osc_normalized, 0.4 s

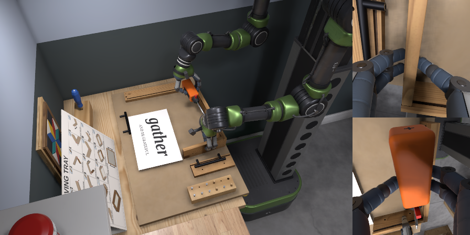R 427 -107 993, -24 13 -96, -97 -10 22, 35, tips 0 -23 142, 12 29 147, -12 29 147. L 431 145 915, 0 8 -100, 5 -100 -8, 13, tips 0 16 146, 12 -14 147, -12 -14 147. Base. Camera 734 798 1951, -16 -62 -77, -96 28 -3

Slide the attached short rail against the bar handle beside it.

[0.000, 0.000, 0.000, 0.000, 0.000, 0.000, 0.68, 0.000, 0.000, 0.000, 0.000, 0.000, 0.000, 0.000, 0.000, 0.000, 0.000, 0.000, 0.000, 0.000, 0.000, 0.000, 1.00, 0.000, -0.221, -0.151, 0.000, 0.178, -0.099, 0.000, 0.172, -0.098, 0.000, 0.000, 0.000]
